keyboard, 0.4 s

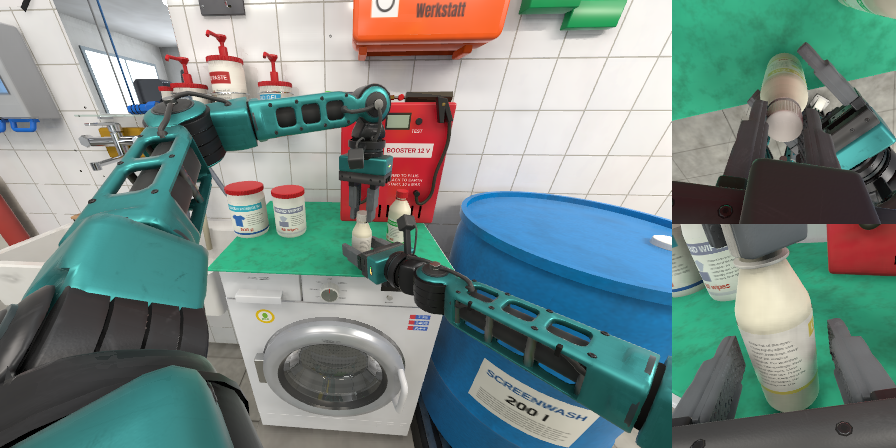R 58 280 451, -46 17 87, 88 0 47, 65. L 58 195 447, 0 100 0, 88 0 -48, 26. Camera 338, 0 44 90, 100 0 0

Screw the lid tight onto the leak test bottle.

R> d15 r6 s30 L> a21 r5 w28 x26
